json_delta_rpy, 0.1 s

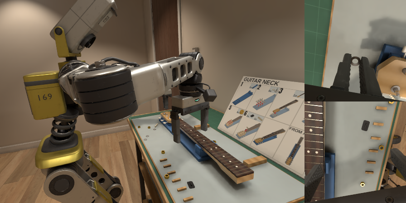R 338 -388 164, -1 0 -100, -98 -19 1, 110. L 544 160 75, 1 0 -100, -13 -99 -1, 15. Base. Camera 39 -797 402, 38 89 -26, 91 -41 -8

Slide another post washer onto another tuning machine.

{"left": {"position": {"x": -2.8, "y": -17.6, "z": 13.0}, "grip": 0.00}}
